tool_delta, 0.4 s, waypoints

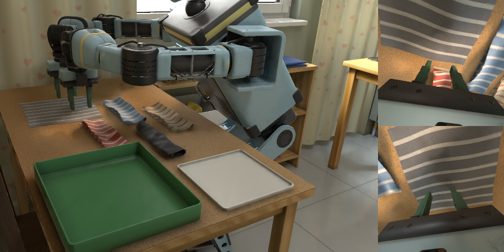R -421 456 1298, 1 100 -1, -86 1 -52, 46. L -337 451 1175, 1 100 -1, 85 -1 52, 47. Base. Camera 506, 2 40 92, 100 -5 0

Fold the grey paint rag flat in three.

R475492503500500500500 L540501508501500500497 B500500500
